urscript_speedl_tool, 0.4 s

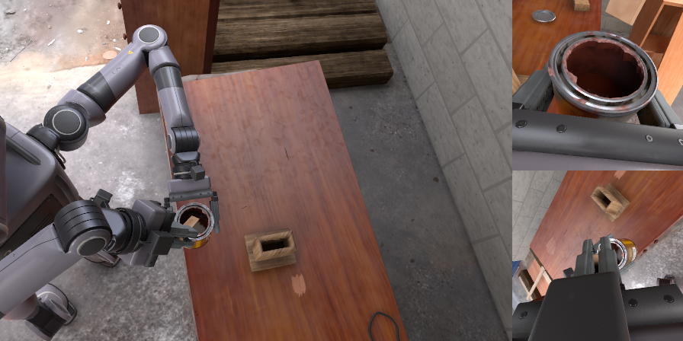R 3 744 172, 67 73 15, -32 46 -83, 8. L 22 962 236, 18 35 -92, -98 1 -19, 90. Camera 2050, 16 91 38, 99 -17 0

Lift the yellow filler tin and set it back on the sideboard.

speedl(in_tool([-0.006, 0.009, 0.008, 0.00, 0.00, 0.00]), a=5) # right
rq_move(255) # right
speedl(in_tool([0.001, 0.001, 0.004, 0.00, 0.00, 0.00]), a=5) # left
rq_move(38) # left
